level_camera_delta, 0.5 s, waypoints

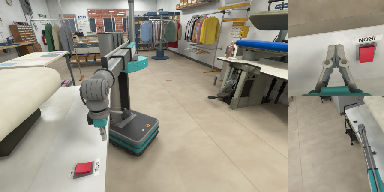R -156 371 406, 0 100 0, 9 0 -100, 0. Camera 1314, -1 44 90, 100 2 0

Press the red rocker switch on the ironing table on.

R458500452500492501500
